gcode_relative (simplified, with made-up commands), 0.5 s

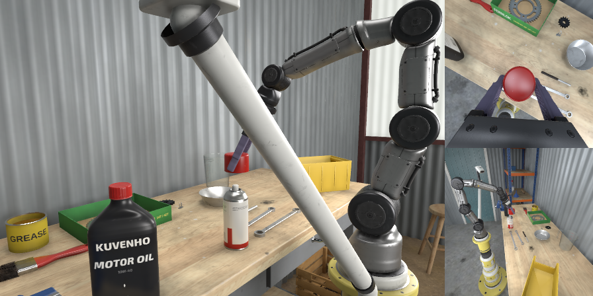R 320 73 210, 40 18 -90, 42 -91 1, 61. Camera -191 669 362, 68 -72 -14, -73 -68 -2

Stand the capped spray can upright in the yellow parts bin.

G91 G1 X-58.7 Y2.5 Z-13.0 A0.2 B0.1 C1.0 S56.3
